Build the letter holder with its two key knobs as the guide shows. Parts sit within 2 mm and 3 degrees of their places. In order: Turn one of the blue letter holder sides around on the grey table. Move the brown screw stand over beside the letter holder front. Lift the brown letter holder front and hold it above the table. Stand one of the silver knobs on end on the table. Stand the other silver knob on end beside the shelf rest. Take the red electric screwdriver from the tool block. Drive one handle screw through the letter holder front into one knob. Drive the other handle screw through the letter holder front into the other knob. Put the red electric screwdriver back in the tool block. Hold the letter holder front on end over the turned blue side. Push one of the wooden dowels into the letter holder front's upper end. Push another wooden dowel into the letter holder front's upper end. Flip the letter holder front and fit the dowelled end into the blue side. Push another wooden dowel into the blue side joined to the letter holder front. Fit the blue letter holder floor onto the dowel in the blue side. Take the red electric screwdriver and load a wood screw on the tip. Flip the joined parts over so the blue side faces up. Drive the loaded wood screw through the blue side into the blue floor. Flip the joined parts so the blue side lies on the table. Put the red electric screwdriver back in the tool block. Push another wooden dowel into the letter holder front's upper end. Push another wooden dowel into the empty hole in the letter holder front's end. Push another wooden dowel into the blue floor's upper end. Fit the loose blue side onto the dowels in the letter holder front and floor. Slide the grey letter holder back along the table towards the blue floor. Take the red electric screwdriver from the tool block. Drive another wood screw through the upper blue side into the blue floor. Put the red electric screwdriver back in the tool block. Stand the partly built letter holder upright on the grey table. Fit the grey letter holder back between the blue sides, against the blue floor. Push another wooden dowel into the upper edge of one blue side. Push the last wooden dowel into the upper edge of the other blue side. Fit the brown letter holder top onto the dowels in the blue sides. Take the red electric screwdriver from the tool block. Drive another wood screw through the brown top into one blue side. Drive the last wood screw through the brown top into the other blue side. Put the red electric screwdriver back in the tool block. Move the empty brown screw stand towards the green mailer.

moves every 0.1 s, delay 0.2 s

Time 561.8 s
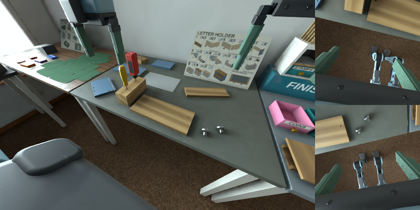C545 R550524298499600500589501455110e591495239 L457529331501600500589499454110e391483291 E527545

hold
R500498500 L500498500
R500493499e501503505 L500493499e500493498
R499486499e502502508 L500487499e500486497
R500481500e500497507 L500481500e500480496
R500477500e498492506 L499477500e501478496
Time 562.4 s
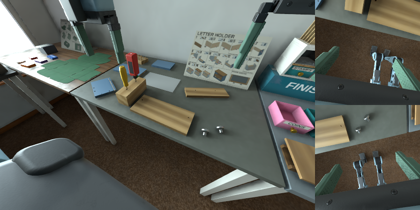C545 R550523299499600500589501455110e592498241 L458528331501600501589499454110e392483291 E527545

R499473500e496488505 L500473500500500500500e502477495
R499475500e496486503 L500475500e502478496
R500479500501500499500e497485501 L500479500e501479497
R500481500e498483499 L500480500e500480497
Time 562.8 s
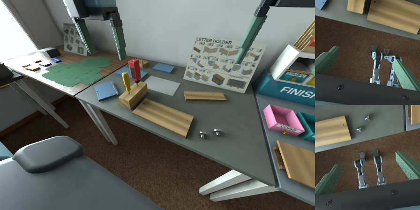C545 R551521301499600500589501454110e591502246 L459526333501600501589499454110e394482292 E527545

R500481500500500500500e498481498 L500481500501500500500e500480498
R500480500e498480498 L500480500e500479497
R500479500e497479498 L500479500e501478497
R500477500e496478498 L500477500e502478497
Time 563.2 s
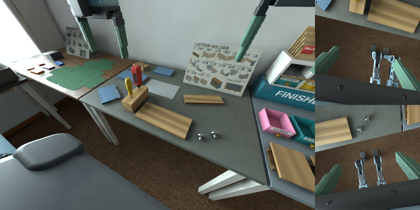C545 R552522303500600501589501454110e591503247 L460526335501600502589500454110e395482293 E527545

R500479500e497479498 L500479500e501479498
R500480500e498479497 L500480500e501479498
R500480500e498479497 L500480500e501478498
R500479500e497479497 L500479500e501477497
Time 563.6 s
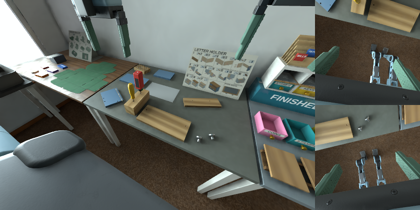C545 R553522305500600501589501454110e591504249 L461526337501600501589500454110e397484294 E527545

R500479500e497480498 L500479500e501477498
R500482500e498480497 L500482500e501477498
R501487501e499482497 L500487501e501479499
R501494502e500490499 L501494502499500500500e501487501
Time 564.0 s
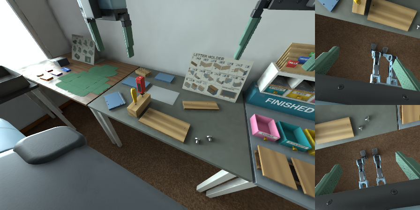C545 R555523308500600501589501455110e591506251 L462528341501600502589500454110e399484297 E527545

R501500502 L501500502
R500502501499500500500
hold
hold
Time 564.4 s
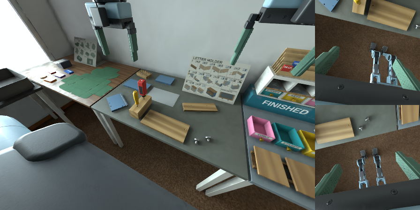C545 R556528311500600500589500454110e592507253 L464532344501600500589499454110e401484299 E527545

hold
E496500
E476500
E445500
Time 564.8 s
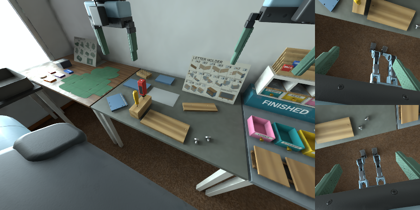C545 R556527311500600500589500454110e592507253 L464531344501600501589499454110e401484299 E527545

E415500
E401500
E409500
E437500
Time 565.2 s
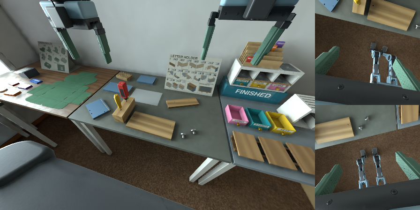C545 R530527326500600500598500483110e581507281 L432531330501600501598499482110e385484269 E510545

hold
hold
hold
hold
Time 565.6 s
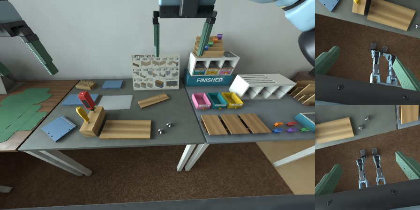C545 R510527331500600500600500504110e569507298 L413531315501600501600499503110e380484245 E497545

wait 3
L499500499500499500500
L496499498500498500500
L491498497501496500500
L485498496502494499500
L480498494503492499500
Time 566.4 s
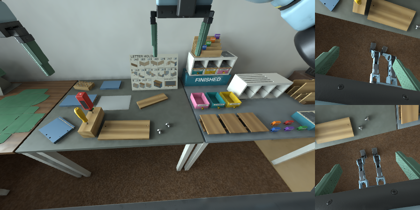C545 R509527331500600500600500504110e569507298 L412531313501600501600499506110e379484243 E497545

L475499491503490498500
L471500489503488498500e485509478
L469502487503486497500e484510475
L468503486504485496500e482515474
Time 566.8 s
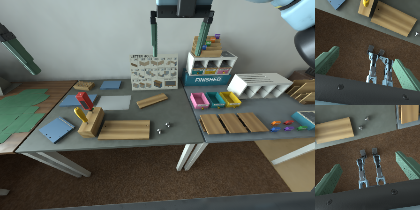C545 R509527331500600500600500504110e569507298 L404530311502600505598497517110e374487237 E497545

L468507485504485495500e480520473
L469512484503485494500e479524474
R500499500 L472514485503485493500
L477519486502485492500
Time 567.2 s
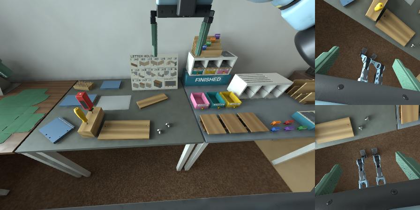C545 R509527331500600500600500504110e569507298 L390532305507599511592489538110e366493226 E497545

L482523488502486491500
L487526491502487491500
L494528495501489490500
L502528499500491490500
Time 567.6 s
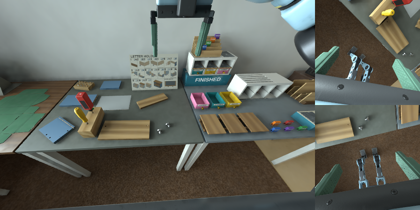C545 R509527331500600500600500504110e569507298 L379540299516597518579477557110e357508216 E497545

L509528503500493490500
L516526506500494491500e491541507
L522524509500496491500e493542514
L528520512500498492500e496538519
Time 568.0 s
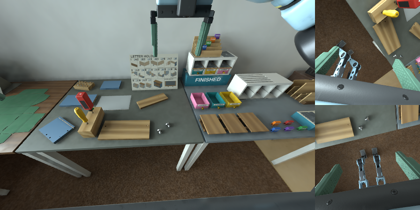C545 R509527331500600500600500504110e569507298 L380554299529593522564464568110e350531215 E497545

Re499501500 L532517514500500493500e499534523
L535513514501501494500e501529526
L537509514501502495500e503524528
L537506512501503496500e505520529
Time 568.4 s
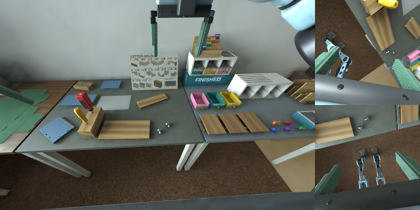C545 R509527331500600500600500504110e569507298 L391562303538589523558457569110e349542222 E497545

L537502511501503497500e506516529
L535502509501503498500e507511528
L532500508501503499500e506507524
L528498506502503500500e507504522
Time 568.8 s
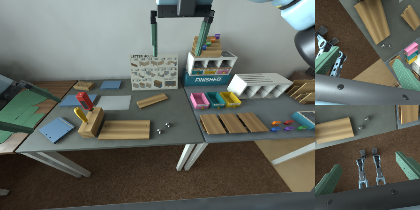C545 R509527331500600500600500504110e569507298 L407565308544587523558453567110e351552235 E497545

L524498504502503500500e506503518
L520498503501502500500e505502515
L514499502500502500500e504501512
L509499501
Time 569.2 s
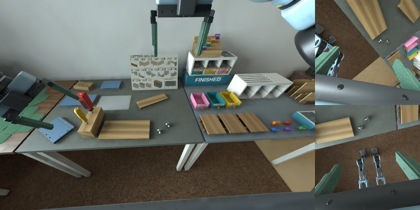C545 R509527331500600500600500504110e569507298 L420564311546586522561451563110e354554246 E497545

L505500501
hold
hold
hold
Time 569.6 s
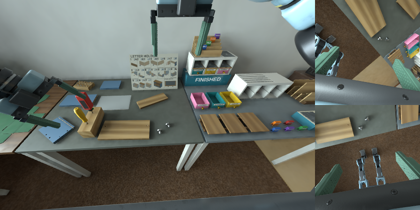C545 R509526331500600500600500504110e569507298 L424564312546586522562451562110e355554249 E497545

R500494499e501494498 L500494499501500500500e501498499
R500484498501500501500e500484495 L500484499502500500500e503493500
R500474497502500501500e499476492 L500475499e504485500
R501472497501500500500e496475491 L500473499501500500500e506482501
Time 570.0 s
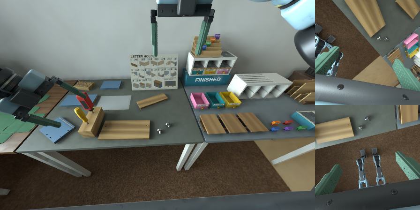C545 R509526332499600501600501505110e569506298 L424563313546586523562450561110e356556250 E497545

R500471498e494474490 L500471500e506481501
R499480500e494479491 L500479500e506483499
R500486502e494483492 L500486500499500500500e506485497
R500493504499500500500e495487492 L500493501498500500500e507487495
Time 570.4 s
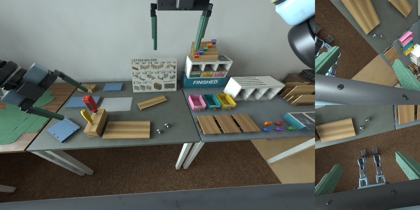C545 R508525338499600502600501505110e566506302 L424562320546585524562449560110e358559258 E497545

R500503505498500500500e496496496 L500502502e506496497
hold
R500506502 L500504500499500500500
hold
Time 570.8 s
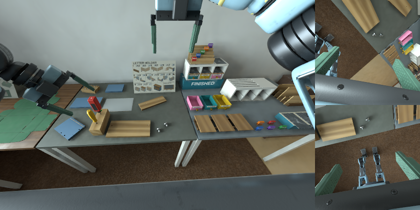C544 R508531347499600500600501505110e564509306 L423568327546586522562451561110e359562263 E497545

hold
hold
B500501500
R500499501 L500500501 B501503500
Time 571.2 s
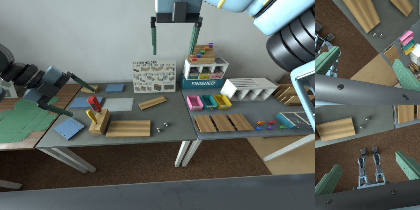C545 R508531346499600500600501505110e564510306 L423568327546586522562451561110e360563263 E497545

B501505500
B501507500
B502509500
B502511500
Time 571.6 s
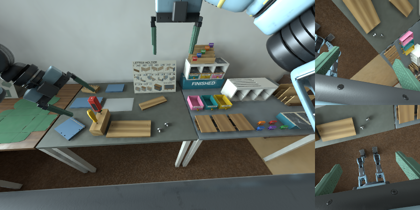C545 R508531346499600500600501505110e564510306 L423568327546586522562451561110e360563262 E497545

B503513500
B503515500
B503517500
B504519500
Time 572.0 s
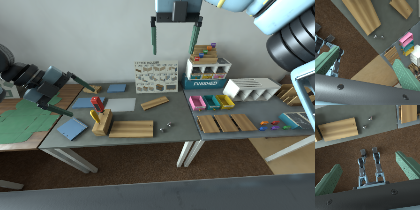C545 R508530346499600500600501505110e565510306 L423568327546586522562451561110e360563262 E497545

B504520500
B504522500
B505524500
B505525500
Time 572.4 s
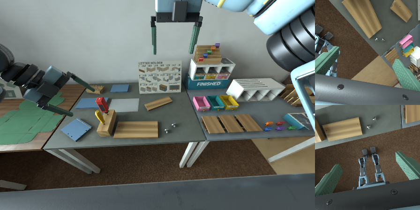C545 R508530346499600500600501505110e564510306 L423568327546586522562451561110e359563262 E497545

B505527500
B506528500
B506530500
B506531500
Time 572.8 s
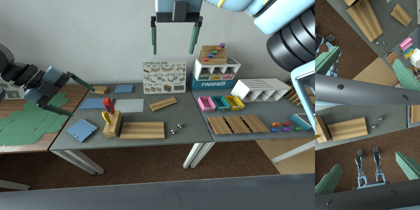C545 R508530346499600500600501505110e564510306 L423568327546586522562451561110e360563263 E497545

L499500500 B507532500
B507533500
B507535500
B507536500
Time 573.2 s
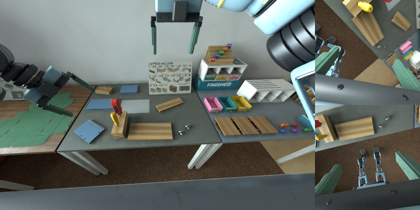C545 R508530346499600500600501505110e564510306 L423567327546586522562451561110e359563262 E497545

B507537500
B507537500
B508538500
B508539500
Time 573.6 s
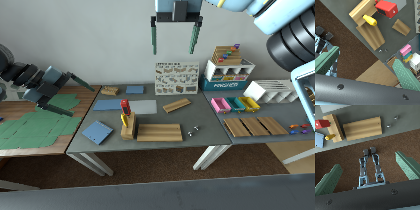C545 R508530346499600500600501505110e564510306 L423568327546586522562451561110e360563262 E497545

B508540500
B508540500
B508540500
B508540500
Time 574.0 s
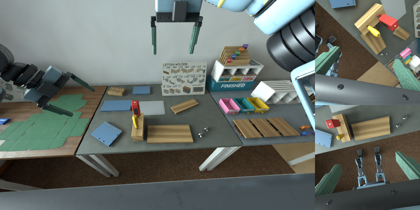C545 R508530346499600500600501505110e564510306 L423568327546586522562451561110e360563262 E497545

B508540500
B508541500
B508541500
B508541500
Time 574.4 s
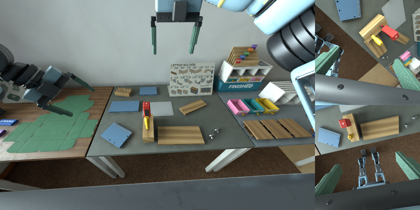C545 R508530346499600500600501505110e564510306 L423567327546586522562451561110e359563262 E497545

B508540500
B508540500
B508539500
B508539500
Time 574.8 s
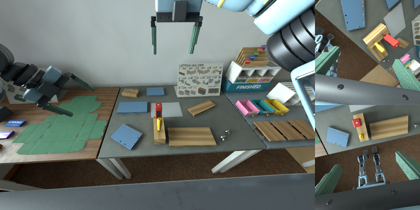C545 R508530346499600500600501505110e566510306 L423568327546586522562451561110e362563262 E497545

B508538500
B508538500
B508537500
B507536500
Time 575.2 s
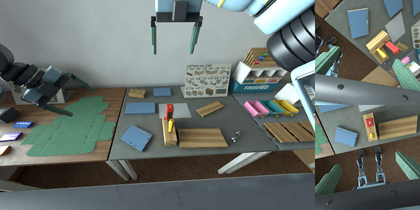C545 R508530346499600500600501505110e566510306 L423568327546586522562451561110e362563262 E497545

B507535500
B507534500
B506532500
B506531500
